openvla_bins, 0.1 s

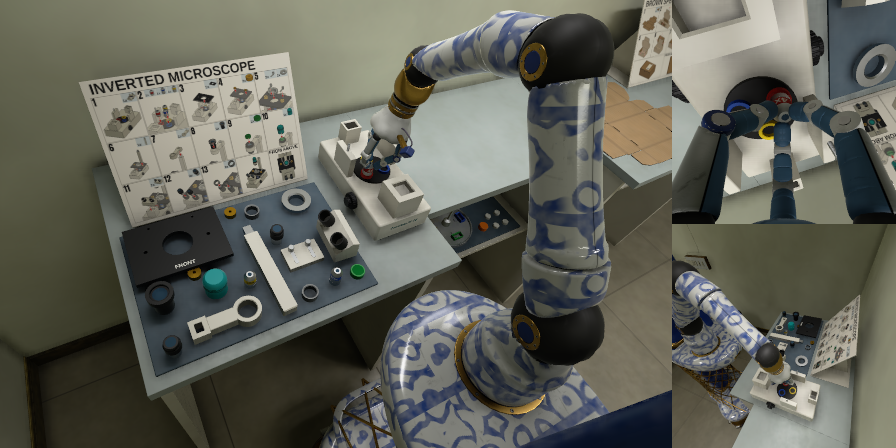R 83 -147 947, -34 60 73, -91 -40 -9, 13, tips 0 -15 147, 12 7 146, -13 5 147. Base. Camera 754, 14 -61 -78

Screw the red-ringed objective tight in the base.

127 130 130 131 124 123 20 128 128 128 128 128 128 128 128 128 128 128 128
